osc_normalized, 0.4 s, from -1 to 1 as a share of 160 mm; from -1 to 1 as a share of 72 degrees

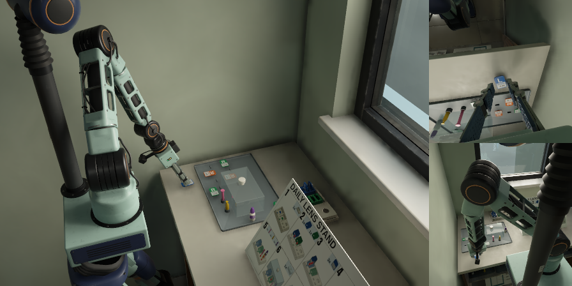R 283 306 45, 39 6 -92, -16 99 0, 35. Base. Camera 63 -978 1110, 22 79 -58, 96 -29 -4

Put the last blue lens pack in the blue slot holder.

[-0.030, -0.004, -0.025, 0.018, -0.116, 0.001, 0.49, 0.000, 0.000, 0.000]
